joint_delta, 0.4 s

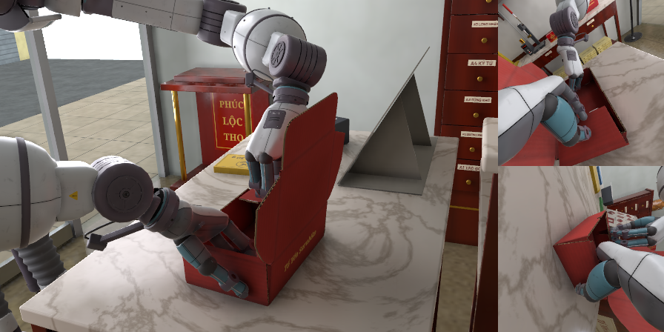R joints 67 51 -80 102 57 -30 -47, 715 -146 29, 64 -7 -77, 2 100 -7, 3, tips 20 49 152, 29 74 153, 5 71 151. L joints 82 35 -82 85 99 -62 -48, 694 41 98, -1 7 -100, 2 100 7, 13, tips 23 -27 153, 30 -59 149, 6 -61 148. Torso joints 550. Base. Camera 1013 -736 482, -39 85 -36, 92 40 -6

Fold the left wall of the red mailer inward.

R500500500500500500501497t500526489i500489497m502487494 L508500492499498491488511t499492500i500473505m499481506 B500500500
